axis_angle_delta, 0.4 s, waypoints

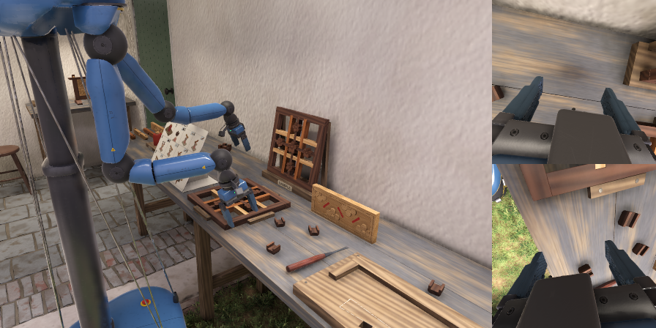R 449 -265 90, 30 -4 -95, 93 25 28, 94. L 660 372 128, 37 10 -93, 26 -97 0, 94. Base. Camera 102 -1336 714, 30 88 -36, 95 -33 -1

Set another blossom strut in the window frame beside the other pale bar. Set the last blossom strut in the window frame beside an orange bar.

right position: -0.7 -4.7 -0.1; rotation: -0.95 0.20 -0.25 2.4
left position: 0.0 0.0 0.0
base: 0.0 0.0 0.0
